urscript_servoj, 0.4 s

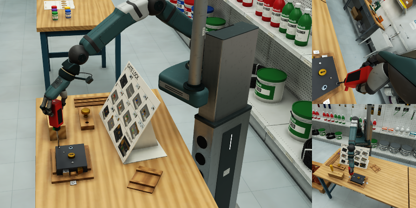R joints -78 44 79 21 -16, 201 673 225, 16 -3 -99, 0 100 -3, 39, tips 8 18 124, 23 70 125, 7 74 126. Torso joints 695. Base. Camera -1121 1405 1080, 63 -61 -48, -68 -73 3
servoj([-1.3565, 0.7622, 1.3845, 0.3646, -0.2745])
rq_move(153)
set_thumb([0.008, 0.018, 0.124])
set_index([0.023, 0.070, 0.125])
set_middle([0.007, 0.074, 0.126])
set_torso([0.695])
set_base([0.000, 0.000, 0.0000])

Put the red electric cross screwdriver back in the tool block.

servoj([-1.3667, 0.7429, 1.4189, 0.3334, -0.3960])
rq_move(192)
set_thumb([0.019, 0.029, 0.123])
set_index([0.023, 0.068, 0.125])
set_middle([0.005, 0.066, 0.124])
set_base([0.000, 0.000, -0.0004])
